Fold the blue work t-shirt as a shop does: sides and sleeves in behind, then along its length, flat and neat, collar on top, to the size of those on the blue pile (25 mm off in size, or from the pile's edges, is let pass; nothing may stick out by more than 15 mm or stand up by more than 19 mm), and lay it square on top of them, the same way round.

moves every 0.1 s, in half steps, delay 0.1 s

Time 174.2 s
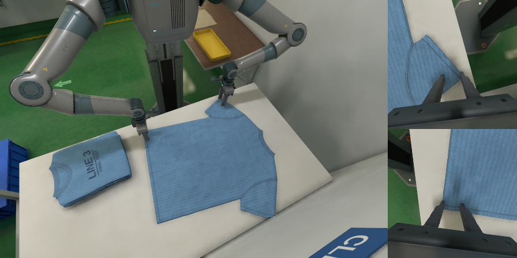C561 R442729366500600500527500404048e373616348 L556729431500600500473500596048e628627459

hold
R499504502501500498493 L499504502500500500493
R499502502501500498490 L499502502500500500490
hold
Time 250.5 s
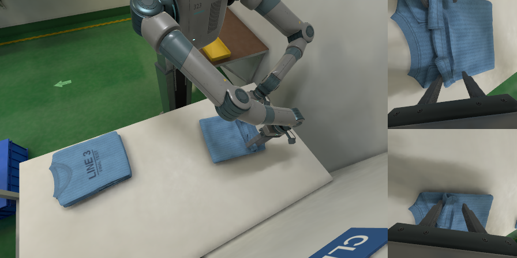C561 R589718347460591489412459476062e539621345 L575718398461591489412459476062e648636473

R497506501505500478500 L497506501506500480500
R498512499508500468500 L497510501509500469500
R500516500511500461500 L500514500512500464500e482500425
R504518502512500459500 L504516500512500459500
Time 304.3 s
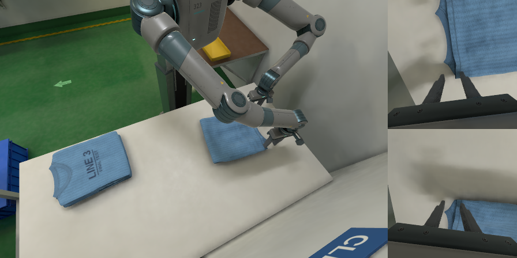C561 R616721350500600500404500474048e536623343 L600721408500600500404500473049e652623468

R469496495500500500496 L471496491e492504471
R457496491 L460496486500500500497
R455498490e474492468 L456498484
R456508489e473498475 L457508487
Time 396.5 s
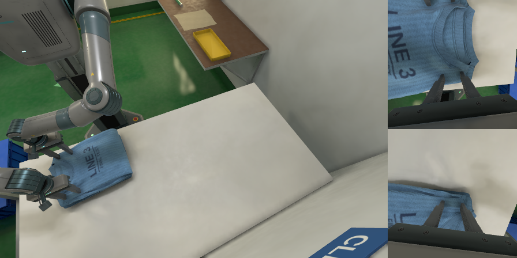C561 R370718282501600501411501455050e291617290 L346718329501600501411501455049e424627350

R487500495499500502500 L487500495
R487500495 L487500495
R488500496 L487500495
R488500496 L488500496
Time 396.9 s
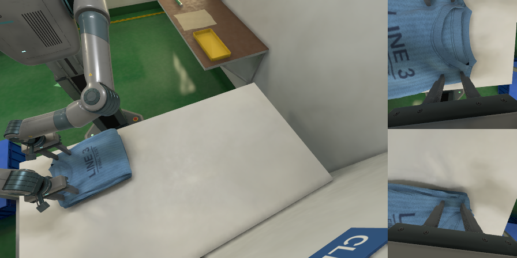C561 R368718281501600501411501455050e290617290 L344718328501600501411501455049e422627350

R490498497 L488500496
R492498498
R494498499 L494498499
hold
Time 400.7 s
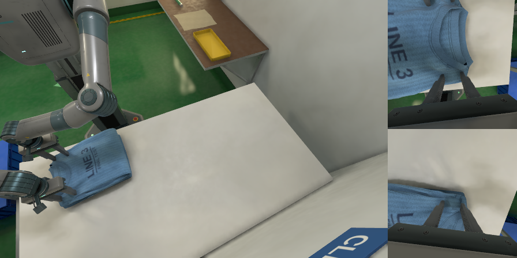C561 R366718280501600501411501455050e288617290 L342718327501600501411501455049e420627349

R503452504500500500506 L501450503499500502506e510466489
R504436505 L503436504e511460488
R507426504500500500512 L507426504500500500511
R513420505 L514422503
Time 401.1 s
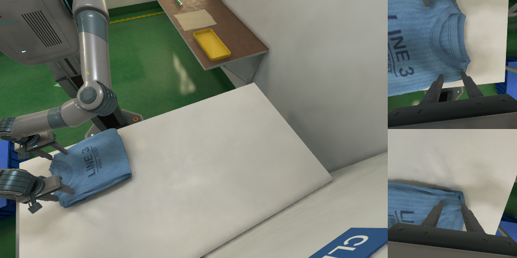C561 R366712280501600500411501455056e287614289 L342711327500600500411500455057e422623348

R521416502500500500518 L524418501500500500518
R535416502e528456490 L539416495
R546414499500500500515 L549414492500500500514
R553418498 L557418489
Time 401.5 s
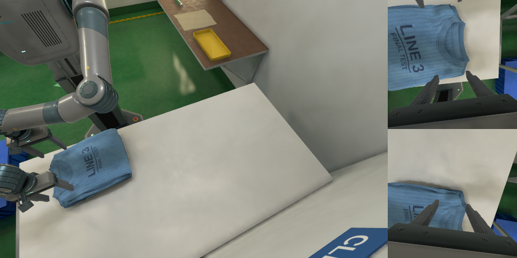C561 R369699280501600500411501455085e287607288 L345699327500600500411500455086e426616347

R556424497500500500509 L562426489501500498510
R556434497 L562434489
R556442500500500500508 L560444488500500500507
R557450498 L560452488e554458512
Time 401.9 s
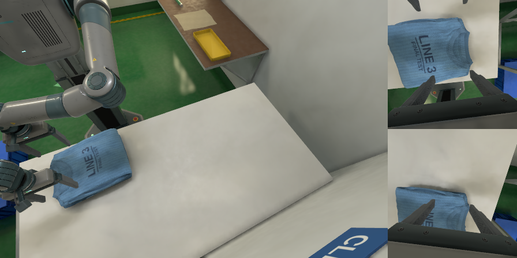C561 R377687280501600501411501455109e294601287 L355687325500600500411500455110e435608347

R556456500499500502503 L561458491500500500504e549466514
R549464501 L555464495e545470514
R541470503 L545470496
R529480506 L531480500
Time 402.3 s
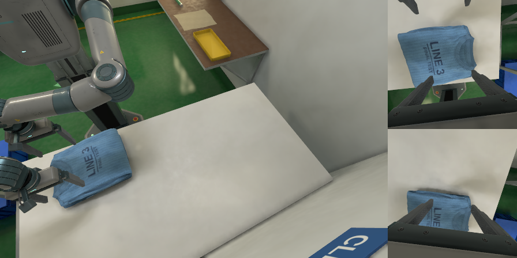C561 R386680279500600500411500455120e302598287 L364680323500600500411500455121e444602349

R520486506 L519486503
L509492505
hold
L503498504
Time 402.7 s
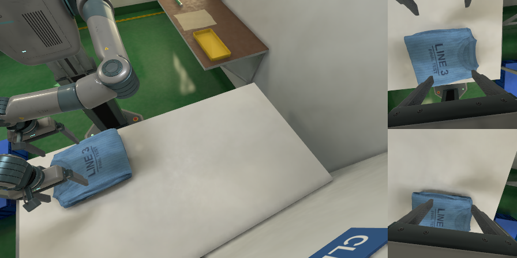C561 R390677279500600500411500455120e306597287 L368677323500600500411500455121e447600351

hold
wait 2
R504500509500500500496 L505500507500500500495
R510502516500500500487 L509502514500500500487
R518506530 L521506524
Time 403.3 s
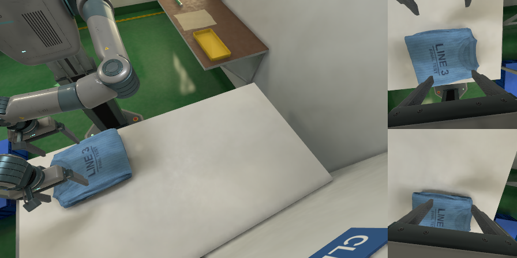C561 R390677279500600500411500455116e306597287 L368677323500600500411500455119e447600351

R529510544500500500488e531506505 L533512537500500500488
R542516562e545510508 L547516552
R552520577500500500490e555514511 L559520564500500500489
R559524587e561518513 L565524570
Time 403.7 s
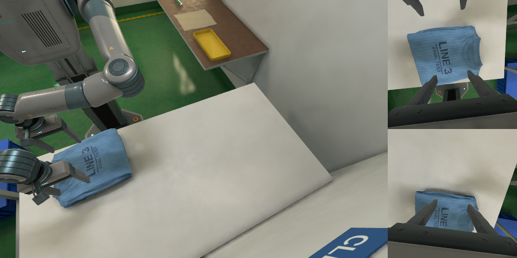C561 R394679285500600500411500455095e310597287 L372679327500600500411500455096e452601353

R556526588500500500490 L567528571500500500491
R553530584 L562530568
R549532579500500500495 L556532565500500500494
R542534571 L548534559
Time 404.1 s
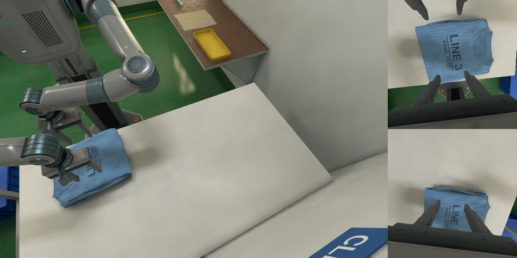C561 R403683298500600500411500455075e319600289 L383683337500600500411500455076e463603361

R536532561 L541534551
R528526542 L530526534
R518518525 L520518522
R510510512 L511510510
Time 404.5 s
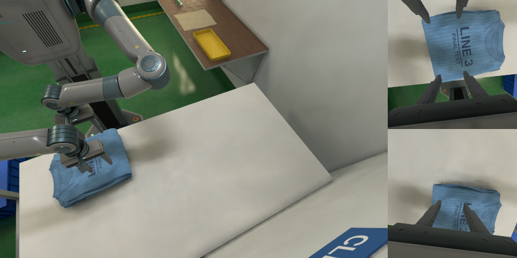C561 R409689308500600500411500455070e327605292 L390689346500600500411500455070e470607367

hold
hold
hold
hold
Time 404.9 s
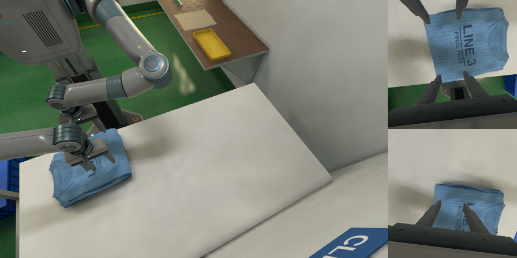C561 R411690309500600500411500455070e329606293 L392690347500600500411500455070e472608368

hold
R497498501
R496498500 L497498501
hold
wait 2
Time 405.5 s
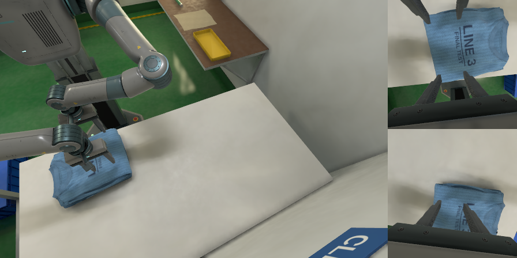C561 R410690309500600500411500455070e328606293 L391690347500600500411500455070e472608368

hold
R496502503502500501500 L496504495498500499500
R493510505504500502500 L492512489495500497500
R489524508509500505500 L485526477491500495500
R484536510512500506500 L479536467488500494500e466520478
R483548511516500508500 L477548458484500492500e459526474
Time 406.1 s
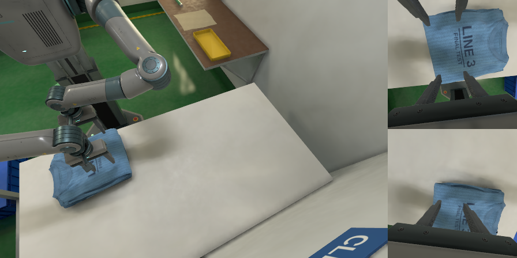C561 R410692309499600502411500455070e328607293 L391692345501600498411500455070e470609367

R480558512516500508500 L477558458484500492500
R485564512512500506500 L481564467486500493500
R489566508509500505500e506542514 L486566479
R495564506e511536514 L492564489
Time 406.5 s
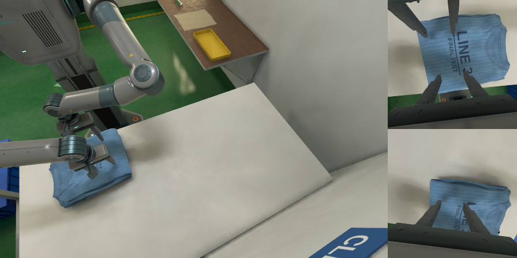C561 R407702311495599511411500455070e329615295 L387702338506599490411501455070e462616363

R496562503 L496562495496500498500
R496556503 L497554501
R499548502 L499546502
R499536502 L499536502
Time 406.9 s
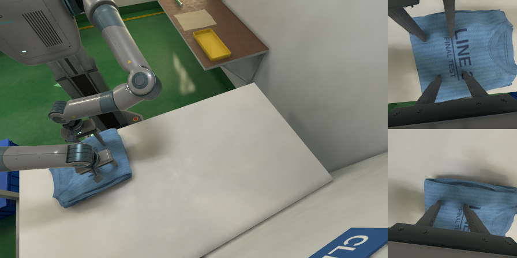C561 R407711311494599513411500455070e330619297 L386711337507599488411501455070e461621364

R499526502 L499528502
R499518502 L499520502
R499514502 L499514502
hold
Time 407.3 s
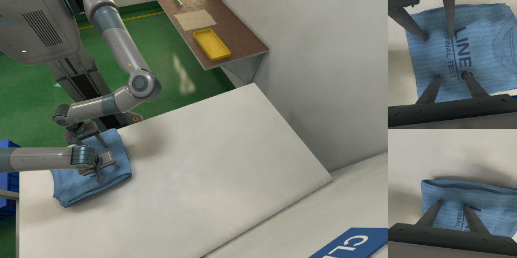C561 R407716311494599513411500455070e330622298 L386716337507599488411501455070e460625365

hold
R499496502 L499496502
R497486501 L498486504e505484496
R497468501 L498470504
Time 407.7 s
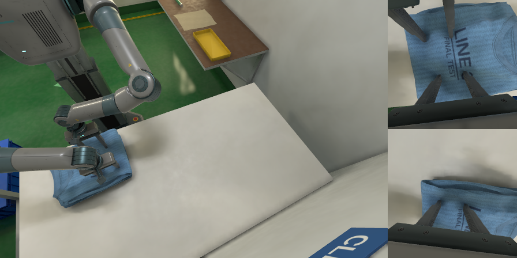C561 R407717311494599513411500455070e330622298 L386717337507599488411501455070e460625365

R497454501 L499454502
R499440502 L499440502
R499432502 L499432502
R499428502e496458487 L499430502
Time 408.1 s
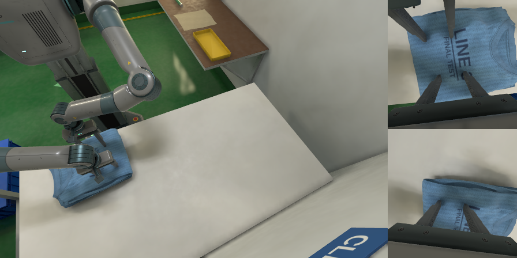C561 R406711311494599513411500455070e329619297 L386711337507599488411500455070e461621364

R499430502e498458487 L499432502
R497438501 L499438502
R497446501 L499446502
R499458502 L499458502
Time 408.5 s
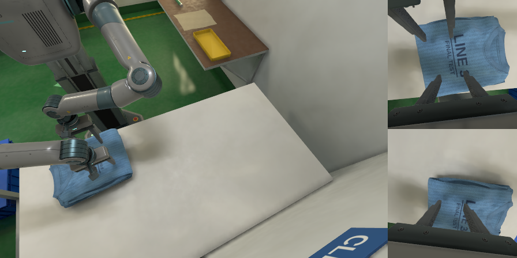C561 R407700311494599513411500455070e328613294 L386700337507599488411500455070e462614363

R499470502 L499470502
L499484502
R499492502
hold
